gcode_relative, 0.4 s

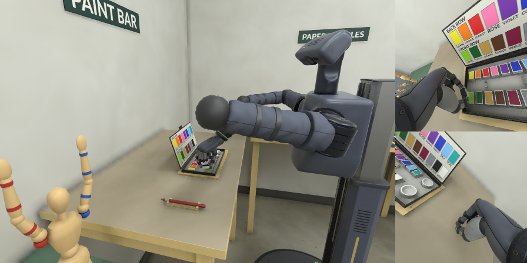R 495 -313 66, 5 1 -100, 97 25 5, 0, tips 14 37 123, 19 48 125, 6 44 68, -10 41 61, -21 40 55. L 471 96 49, 4 3 -100, -86 -51 -6, 15, tips 15 -26 124, 15 -67 125, 7 -44 64, -10 -42 58, -22 -42 52. Camera 226 866 433, 33 -90 -28, -94 -34 -1

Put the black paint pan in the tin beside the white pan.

T1 G91 G1 X0.0 Y-0.1 Z0.0
T2 G91 G1 X5.0 Y-114.4 Z-2.9 A-0.2 B0.3 C-18.9 S0.0
